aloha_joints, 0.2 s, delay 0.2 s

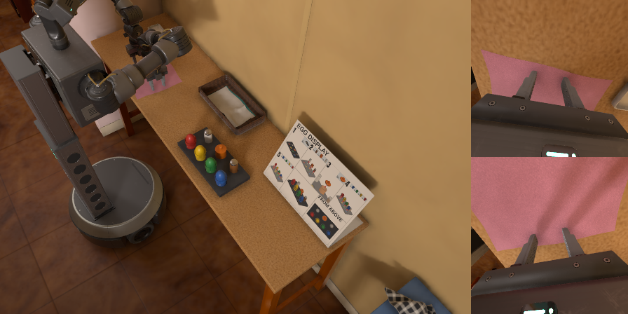R joints 96 -5 -116 103 -63 0 114, 415 8 18, 0 0 -100, 99 -12 0, 50. L joints 97 29 -119 118 -65 -6 -102, 440 212 18, 0 0 -100, 99 -13 0, 49. Torso joints 716. Camera -222 -1382 1486, 37 44 -82, 78 -63 1
[1.687, 0.506, -2.074, 2.053, -1.128, -0.107, -1.777, 0.45, 1.684, -0.085, -2.024, 1.803, -1.093, 0.008, 1.984, 0.45, 0.716]

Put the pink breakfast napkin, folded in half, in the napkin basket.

[1.676, 0.505, -2.077, 2.045, -1.123, -0.116, -1.784, 0.45, 1.674, -0.085, -2.030, 1.798, -1.089, -0.001, 1.980, 0.45, 0.716]
